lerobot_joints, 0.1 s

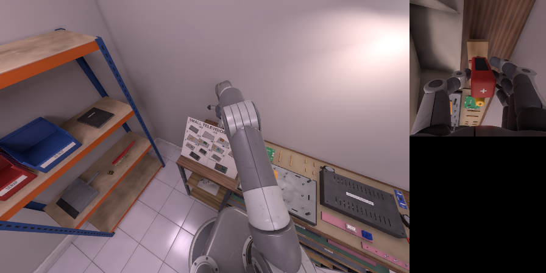R joints -45 56 -20 63 -7 74 -1, 649 392 1036, 4 -5 -100, 99 14 3, 35, tips 0 -24 174, 30 34 181, 0 35 177, -30 35 181. Torso joints 880. Base. Head 28 52. Camera 7 192 1742, 54 29 -79, 47 -88 0
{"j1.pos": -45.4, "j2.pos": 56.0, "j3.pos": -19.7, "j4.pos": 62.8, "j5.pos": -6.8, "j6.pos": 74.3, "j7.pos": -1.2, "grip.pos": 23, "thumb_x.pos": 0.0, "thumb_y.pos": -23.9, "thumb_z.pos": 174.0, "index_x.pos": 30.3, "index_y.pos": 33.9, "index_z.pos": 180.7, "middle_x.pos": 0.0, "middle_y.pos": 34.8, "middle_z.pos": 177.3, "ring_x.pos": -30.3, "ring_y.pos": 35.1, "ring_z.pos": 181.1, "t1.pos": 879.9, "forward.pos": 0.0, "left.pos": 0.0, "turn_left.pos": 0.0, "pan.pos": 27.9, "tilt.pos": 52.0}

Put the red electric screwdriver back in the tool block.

{"j1.pos": -45.3, "j2.pos": 56.0, "j3.pos": -19.7, "j4.pos": 62.8, "j5.pos": -6.8, "j6.pos": 74.4, "j7.pos": -1.2, "grip.pos": 13, "thumb_x.pos": 0.0, "thumb_y.pos": -14.3, "thumb_z.pos": 170.5, "index_x.pos": 30.3, "index_y.pos": 36.7, "index_z.pos": 181.0, "middle_x.pos": 0.0, "middle_y.pos": 19.3, "middle_z.pos": 173.3, "ring_x.pos": -30.3, "ring_y.pos": 37.6, "ring_z.pos": 181.1, "t1.pos": 880.0, "forward.pos": 0.0, "left.pos": 0.0, "turn_left.pos": 0.0, "pan.pos": 27.8, "tilt.pos": 51.9}
